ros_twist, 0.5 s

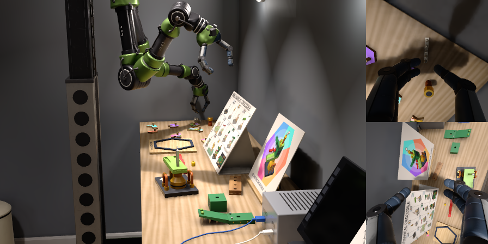R 424 -463 444, 33 -23 -92, -93 -26 -27, 66, tips 0 -42 145, 12 41 147, -12 41 147. L 474 539 77, -4 8 -100, 92 39 0, 25, tips 0 22 146, 12 -21 146, -12 -21 146. Base. Camera 138 -2209 650, 8 97 -23, 100 -9 -1

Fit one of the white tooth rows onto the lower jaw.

right_twist: {linear: {x: 0.000, y: 0.000, z: 0.000}, angular: {x: 0.00, y: 0.00, z: 0.00}}
right_gripper: {position: 0.067}
right_thumb: {thumb_x: 0.000, thumb_y: 0.000, thumb_z: 0.000}
right_index: {index_x: 0.000, index_y: 0.000, index_z: 0.000}
right_middle: {middle_x: 0.000, middle_y: 0.000, middle_z: 0.000}
left_twist: {linear: {x: -0.005, y: 0.001, z: -0.030}, angular: {x: 0.00, y: -0.01, z: 0.01}}
left_gripper: {position: 0.026}
left_thumb: {thumb_x: 0.000, thumb_y: 0.000, thumb_z: 0.000}
left_index: {index_x: 0.000, index_y: 0.000, index_z: 0.000}
left_middle: {middle_x: 0.000, middle_y: 0.000, middle_z: 0.000}
cmd_vel: {linear: {x: 0.000, y: 0.000}, angular: {z: 0.000}}
